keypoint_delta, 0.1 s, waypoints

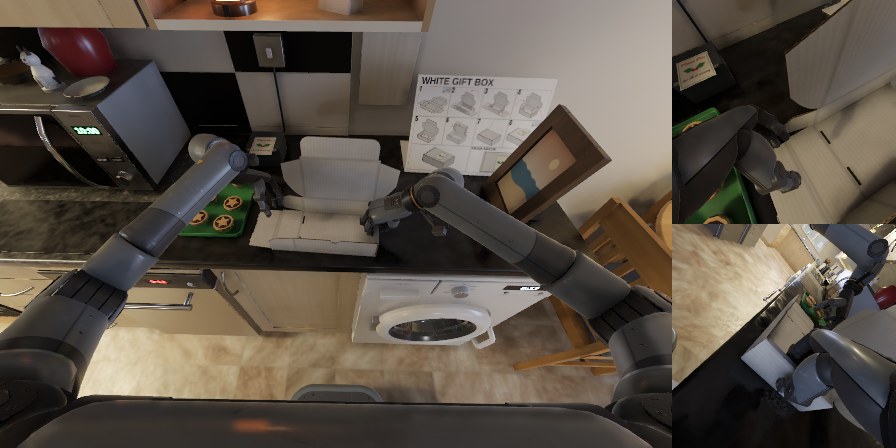R 114 554 409, -5 98 17, -100 -6 3, 3, tips 16 41 121, 25 61 124, 6 60 123, -13 42 57. L -183 536 481, 30 87 -40, -19 -36 -91, 49, tips 17 -14 124, 27 -80 125, 6 -79 125, -13 -40 66. Base. Head 1 52. Camera 590, 0 79 61, 100 0 0

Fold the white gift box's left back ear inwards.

R502520502500501494508502493t504524488i499485495m500488495r500500500 L493501525494499494501502501t500500500i500500500r500500500 B500500500 E502498
